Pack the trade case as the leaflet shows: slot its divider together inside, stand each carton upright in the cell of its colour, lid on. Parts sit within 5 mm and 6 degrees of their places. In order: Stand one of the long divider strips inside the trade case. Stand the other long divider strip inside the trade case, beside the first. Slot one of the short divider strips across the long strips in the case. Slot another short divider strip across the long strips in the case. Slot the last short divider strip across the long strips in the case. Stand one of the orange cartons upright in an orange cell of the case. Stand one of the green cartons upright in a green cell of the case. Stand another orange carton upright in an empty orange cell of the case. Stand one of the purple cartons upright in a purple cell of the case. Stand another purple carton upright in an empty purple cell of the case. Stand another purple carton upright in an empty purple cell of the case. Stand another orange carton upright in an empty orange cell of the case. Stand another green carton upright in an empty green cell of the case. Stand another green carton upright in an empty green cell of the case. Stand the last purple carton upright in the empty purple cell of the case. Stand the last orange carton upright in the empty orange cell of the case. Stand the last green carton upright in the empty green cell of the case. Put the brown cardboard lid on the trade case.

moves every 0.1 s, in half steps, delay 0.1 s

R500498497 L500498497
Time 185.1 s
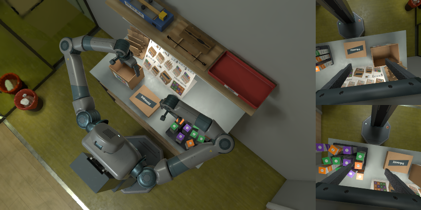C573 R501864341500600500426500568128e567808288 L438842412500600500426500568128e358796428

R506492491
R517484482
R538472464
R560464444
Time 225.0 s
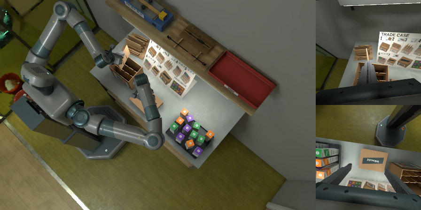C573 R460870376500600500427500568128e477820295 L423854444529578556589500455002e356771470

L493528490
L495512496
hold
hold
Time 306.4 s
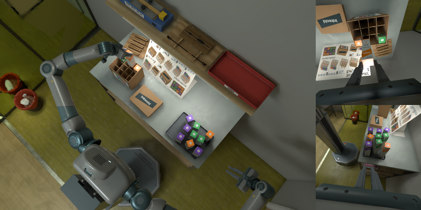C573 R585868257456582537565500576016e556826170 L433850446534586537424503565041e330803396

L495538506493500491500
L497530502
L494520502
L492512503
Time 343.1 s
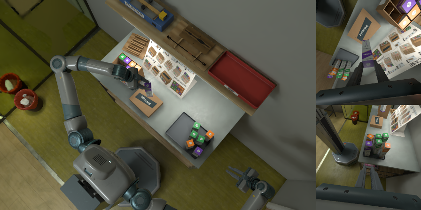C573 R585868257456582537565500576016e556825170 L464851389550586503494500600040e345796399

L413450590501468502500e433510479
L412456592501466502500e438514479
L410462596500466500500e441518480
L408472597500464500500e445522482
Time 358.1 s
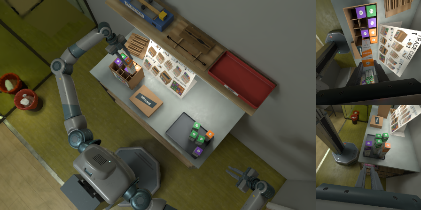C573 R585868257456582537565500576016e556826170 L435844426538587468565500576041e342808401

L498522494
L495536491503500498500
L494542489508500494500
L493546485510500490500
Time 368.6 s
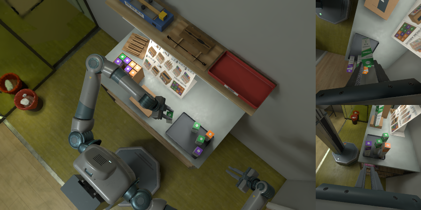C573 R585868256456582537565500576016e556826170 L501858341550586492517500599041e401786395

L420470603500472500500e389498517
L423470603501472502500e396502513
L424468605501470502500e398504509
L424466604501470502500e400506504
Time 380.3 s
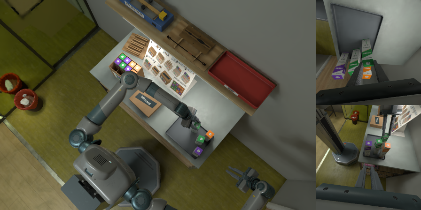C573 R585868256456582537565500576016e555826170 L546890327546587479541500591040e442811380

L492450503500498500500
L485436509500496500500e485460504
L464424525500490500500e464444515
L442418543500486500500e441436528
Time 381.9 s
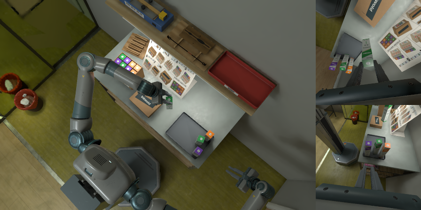C573 R585868257456582537565500576016e555826170 L499854365551586502497500600040e387784397

L397466580501474502500e391500503
L396464578501472502500e395502498
L398460577500472500500e398504493
L398458577500472500500e399508490
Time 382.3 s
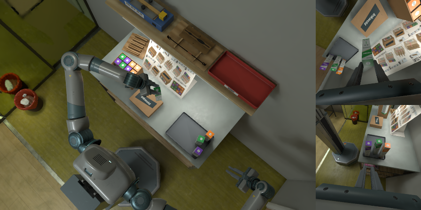C573 R585868257456582537565500576016e556826170 L480848380549586510480500598040e366784398

L397460580500474500500e402514488
L396464581500472500500
L395474579498472501500
L393482581500472503500
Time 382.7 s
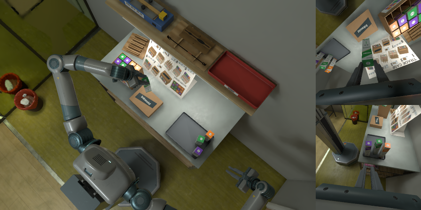C573 R585868256456582538565500576016e556826170 L462841394547586518464500593040e346787396

L393490581501472502500e418536483
L393494583501472502500e421536480
L393500581500472500500e423542479
L393502581500472500500e431546480
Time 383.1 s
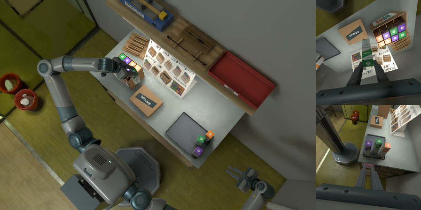C573 R585868257456582537565500576016e556826170 L443839409543587526448500585040e330794393

L391508582501472502500e437550481
L393510581501472502500e441550480
L398514574501474502500e450548481
L408516567500476500500e455544482
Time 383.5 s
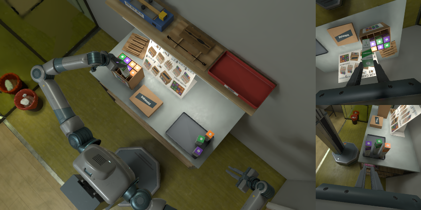C573 R585868257456582537565500576016e556826170 L424840424538587533434500575040e317803389

L429518552500480500500e466536486
L451518535500486500500e480522490
L474512518
hold
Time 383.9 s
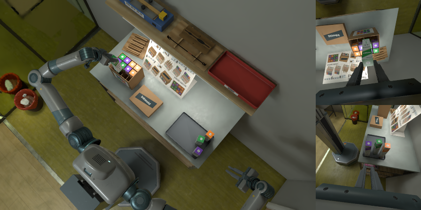C573 R584868257456582537565500576016e556826170 L410844434533587537425501566040e310810386

hold
hold
hold
L499508498502500499500
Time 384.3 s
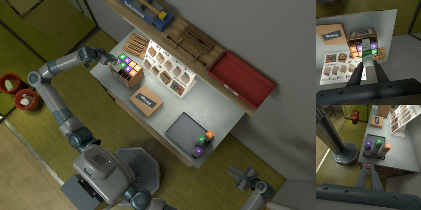C573 R585868257456582537565500576016e556826170 L409844435533587537424500565040e309811385

L500520500
L496534501499500496500
L490542503494500492500
L487544503490500490500
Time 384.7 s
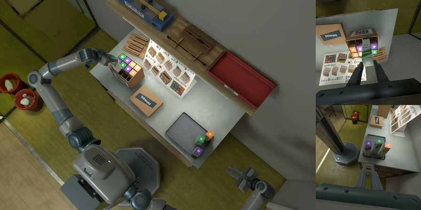C573 R585868257456582537565500576016e556826170 L409848436533586538424501565040e308813385

L487542503490500490500
L490536500
L494530499498500497500
L496520501
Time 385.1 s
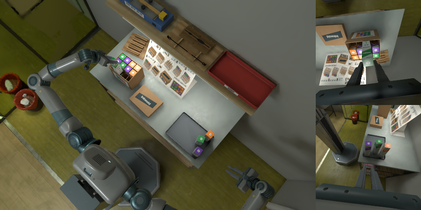C573 R584868257456582537565500576016e556826170 L407856436538586533424509565040e305818383

L492514503
L489510506
L489508506
L492508503
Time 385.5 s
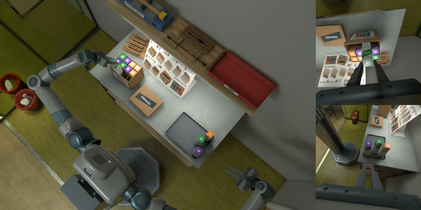C573 R585868257456582537565500576016e556826170 L406859437538586533425509565040e304819382

L496508501
L497506500
hold
L498500497
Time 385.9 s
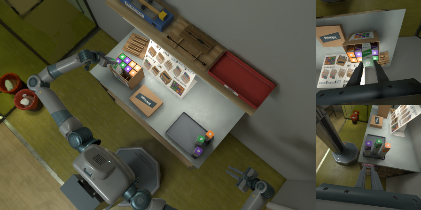C573 R585868257456582537565500576016e556826170 L405861438539586533425509565040e303820382

hold
hold
L504510495502500503500
L508526491506500505500
L516546485510500510500
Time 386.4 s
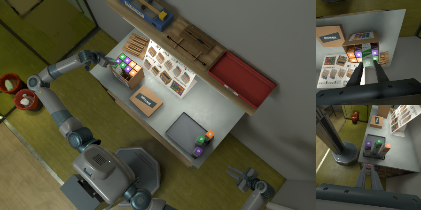C573 R585868257456582537565500576016e556826170 L406862437538586533424509565040e303820382

L518558484511500511500
L515572486
L505582494
L500584497
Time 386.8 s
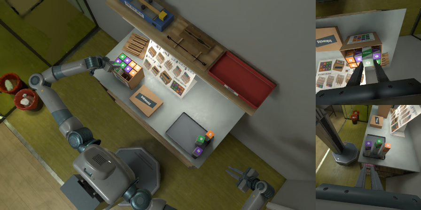C573 R585868257456582537565500576016e556826170 L409872435533586538424500565040e305820384

L496576498
L498560497
L498540497
L499520498
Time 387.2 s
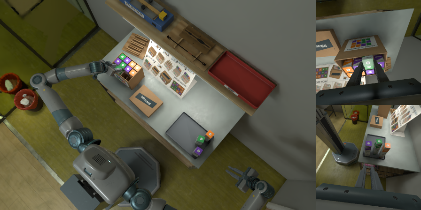C573 R585868257456582537565500576016e556826170 L409886435533586538424500565040e305823384

L499508498500500500507
hold
hold
hold
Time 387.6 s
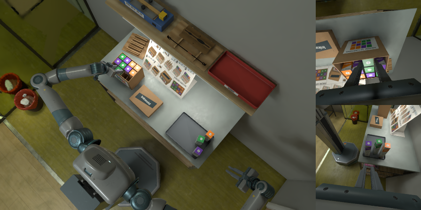C573 R585868257456582537565500576016e556826170 L409889435533586538424500565047e306823384

L497480500
L500464497
L512456486502504499500
L529458469502508499500
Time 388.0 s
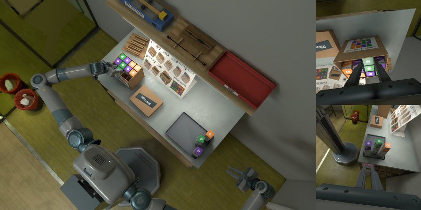C573 R585868257456582537565500576016e556826170 L409887435533586538424500565047e305823384

L554464445500516500500
L576468425500522500500e546464530
L589474413500526500500
L594476406500528500500
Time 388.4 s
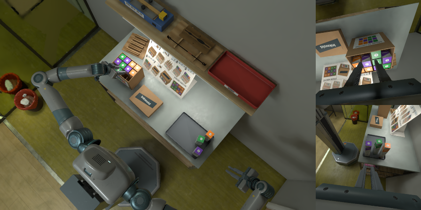C573 R584868257456582537565500576016e556826170 L418880427536586536430500571047e310819387

L595480404500530500500
L595482404500530500500e583452539
L595482404499530498500e591450536
L595484404499528498503
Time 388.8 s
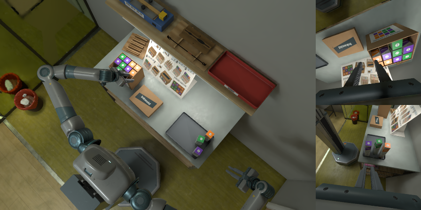C573 R585868257456582537565500576016e556826170 L435876410542586529444499583047e322812394

L595486401499528498500
L595488401500530500500
L594490402500530500500e617458523
L592492400497530500500e618460518
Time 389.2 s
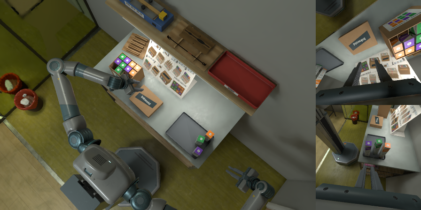C573 R585868257456582537565500576016e556826170 L453874392546586522459499591050e341803400

L592496400497528500500e619464514
L591498399499528498503
L588502398499528498500
L587506397499530498500
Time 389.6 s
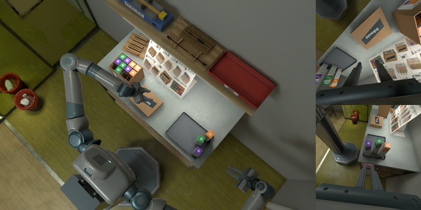C573 R585868256456582537565500576016e556826170 L471873374549587512476499597053e363796402

L585506398499530498500e628490489
L585506398502528499500e629488483
L586504395500528497500e627492477
L586504395499528498500e625498471
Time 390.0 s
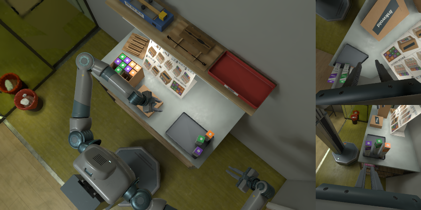C573 R585868257456582537565500576016e556825170 L487874356550587503494499600053e386794401

L584504397499530498500e620500465
L583506398500530500500e619502458
L583506398499528498500e614506454
L583506395499528498500
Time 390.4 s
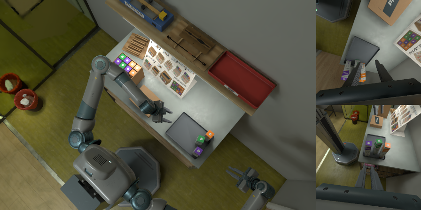C573 R585868256456582537565500576016e556826170 L503876337550587494513499599053e409793395

L583506395499528498500
L583508395499528498500
L583510398500528497500e602522439
L583510398500528497500e598524434
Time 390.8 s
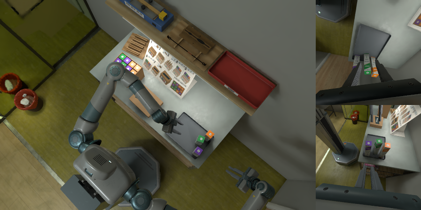C573 R585868256456582537565500576016e556826170 L519877318548587485530500595053e429795385

L581510396499528498500e594528429
L581510399499528498500e590536427
L578514401499528498500
L573514411500524497500
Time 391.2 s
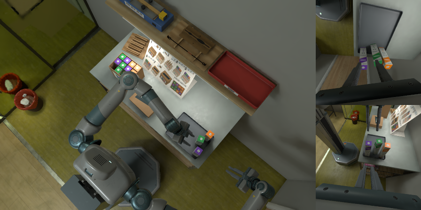C573 R585868256456582537565500576016e555825170 L535880299544587477546500589053e446799373

L553516431500518497500
L536512455500512497500
L516508478
L504502492
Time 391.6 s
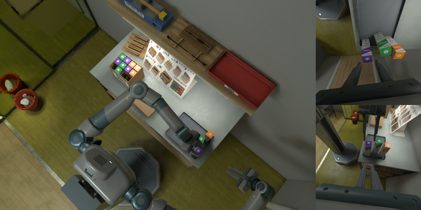C573 R585868256456582537565500576016e555825170 L546883285541587472557500582053e457806362

hold
L497498500500500500500
hold
hold
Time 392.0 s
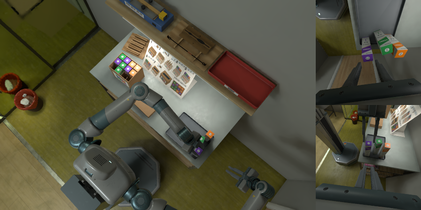C573 R585868257456582537565500576016e555825170 L547884284541586471558499581053e458807361

L496510501
L492524503500502500500
L492532503e504520499
L494530502
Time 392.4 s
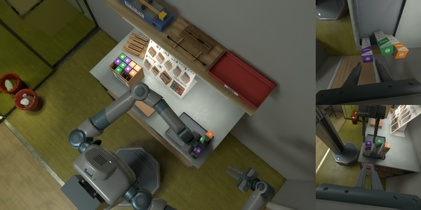C573 R585868256456582537565500576016e555825170 L547886285541586471558500581053e458809361

L497518500
hold
hold
L496498501500500500485
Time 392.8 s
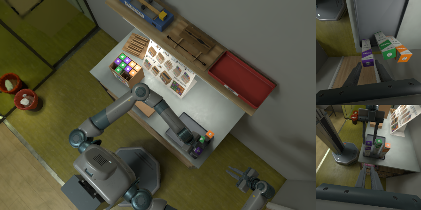C573 R585868256456582537565500576016e555825170 L547890285541586471559500581053e459810361

hold
hold
hold
hold
hold
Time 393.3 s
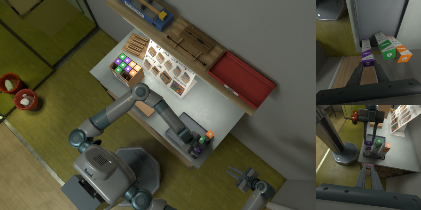C573 R585868256456582537565500576016e556825170 L546890285541587471559500581041e458811361

L497484500
L497468500
L492446503
L482432509
L462420527e466452529
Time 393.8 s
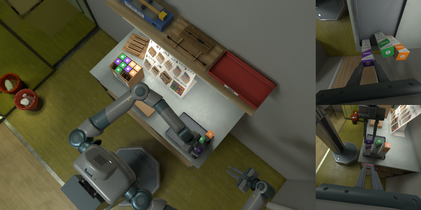C573 R585868256456582537565500576016e556825170 L546885285541587471559500581041e458808362

L443416547e447446546
L426418565500502500500e429450562
L416426575e418462571
L413438583e411474574
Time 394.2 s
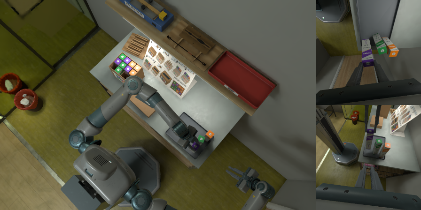C573 R585868256456582537565500576016e556825170 L538871292541586471559499581041e449798369

L412446589498502501500e405482574
L410454593e400490573
L411458594500504500500e396494568
L410462596e392498563
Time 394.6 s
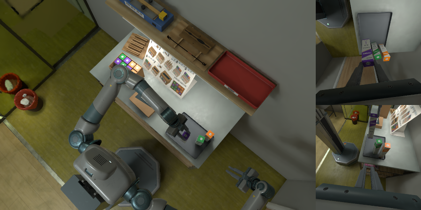C573 R585868257456582537565500576016e556826170 L523861308540586470560500580041e431793383

L411464597
L411466597
L412468599500502503500
L412468599e387512540
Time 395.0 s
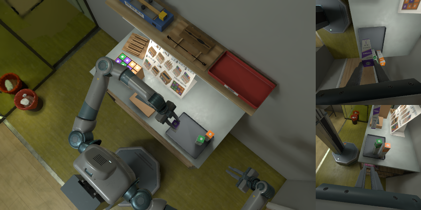C573 R585868256456582537565500576016e555825170 L507854325541586470561499579041e410793395

L412466599501504502500
L412462599
L411460597500504500500
L411462597e393516515
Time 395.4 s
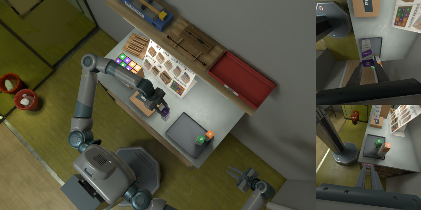C573 R585868256456582537565500576016e556826170 L492848343540587469562499578041e388796401

L412464599e398514509
L412468599500502500500e402518505
L411474597e410522502
L409482598501502502500e413524499
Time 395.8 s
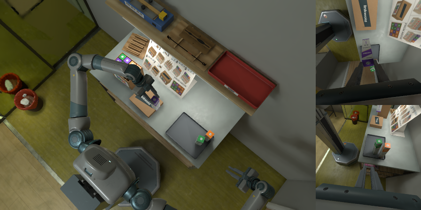C573 R585868256456582537565500576016e556826170 L476842361539586468563500578041e368799403

L410488600501502502500e418524495
L409494601e424526493
L409498601e427528491
L409502601500502500500e434528490
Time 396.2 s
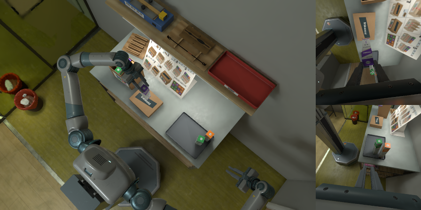C573 R585868256456582537565500576016e556826170 L460839379539586468564500577041e352803403

L410504600e440524488
L410506600e449524489
L412510599e453520488
L414514595e461516489
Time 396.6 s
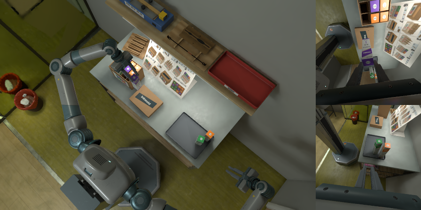C573 R585868257456582537565500576016e556826170 L444840398539586467565500576041e339808400

L421516587
L438516566501500502500
L459516545
L479512522
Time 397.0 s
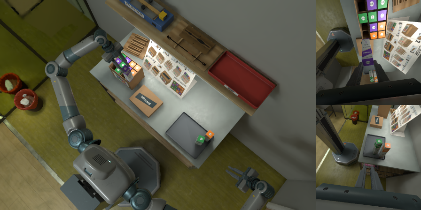C573 R585868257456582537565500576016e556826170 L430843414539586467565500576041e332811398

hold
hold
hold
hold
